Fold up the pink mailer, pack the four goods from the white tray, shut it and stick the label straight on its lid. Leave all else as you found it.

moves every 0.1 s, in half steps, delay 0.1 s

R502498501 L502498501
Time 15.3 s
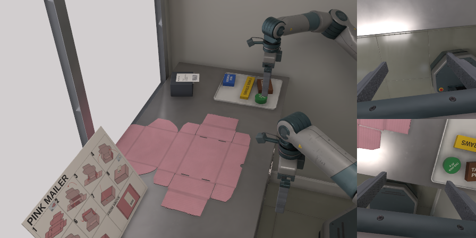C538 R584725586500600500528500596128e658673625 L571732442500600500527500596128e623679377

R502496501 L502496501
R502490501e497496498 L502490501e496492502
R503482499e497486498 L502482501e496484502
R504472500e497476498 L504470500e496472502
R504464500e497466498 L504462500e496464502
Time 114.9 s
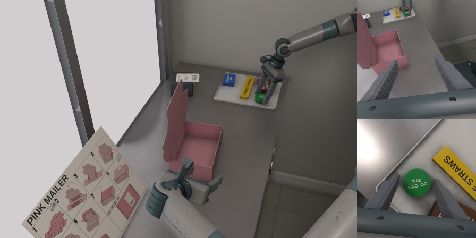C538 R587763617471595491472501596072e684662612 L512707441541549577588500453081e540663326

hold
R501498498502500501497
R501498498
R501498498500500500497
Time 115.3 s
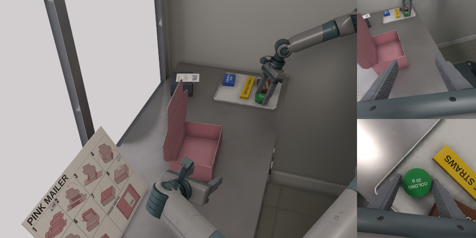C538 R587763617470595491472500596066e683663612 L512707441541549577588500453081e540663326

R501498498500500500500
R501498498500500500497
hold
R503498499500500500497
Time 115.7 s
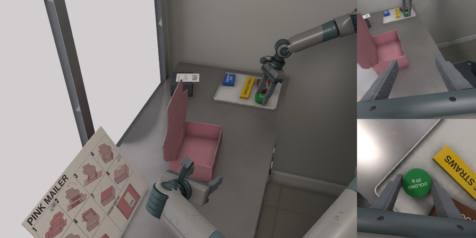C538 R587763617470595491472500596060e683663612 L512707441541549577588500453081e540663326

hold
R503498499500500500497
hold
R501492498500500500497
R501470498
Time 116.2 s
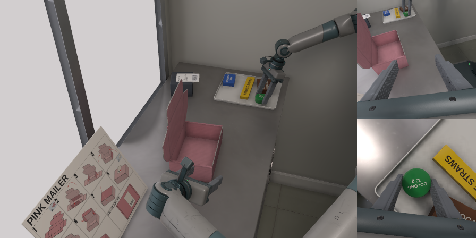C538 R587763617470595491472500596058e684663612 L512707441541549577588500453081e540663326

R501438498
R499400497
R494376490500502500500
R476380470500506500500
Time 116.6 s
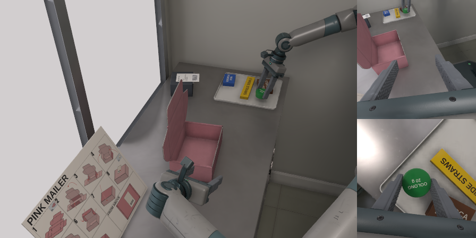C538 R587751617470595491472500596058e686655612 L512707441541549577588500453081e540663326

R455404442500510500500
R427440407500516500500
R406468383500520500500
R392484368500522500500e395618494
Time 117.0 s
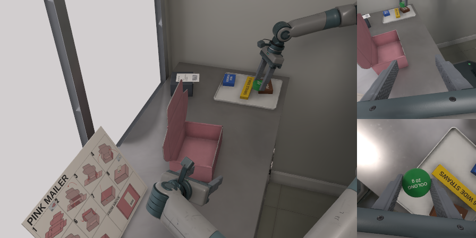C538 R579739607470595493478500598058e684656613 L512706441541549577588500453081e540663326

R387490360500524500500e374622487
R386490357500524500500
R386490357499526502500
R388492359499524502500
